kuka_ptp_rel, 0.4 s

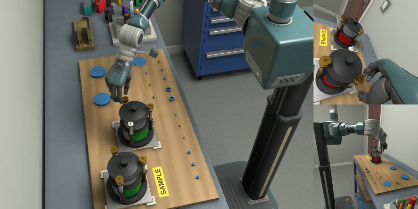R joints 95 52 -105 105 86 -41 6, 551 -93 178, 1 0 -100, 65 76 0, 30, tips 15 26 124, 25 73 126, 6 69 125, -10 40 66, -21 39 60. Torso joints 783. Base. Camera 628 812 1088, -15 -67 -73, -97 22 0

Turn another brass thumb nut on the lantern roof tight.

PTP_REL {A1 -0.26, A2 -2.19, A3 0.19, A4 1.38, A5 -2.86, A6 -0.12, A7 4.44}
GRIP(27.1)
SET_index({index_x 0.7, index_y -1.5, index_z 0.3})
SET_middle({middle_x 0.1, middle_y -0.3, middle_z 0.1})
SET_base({forward 0.1, left -0.3, turn_left -0.14})
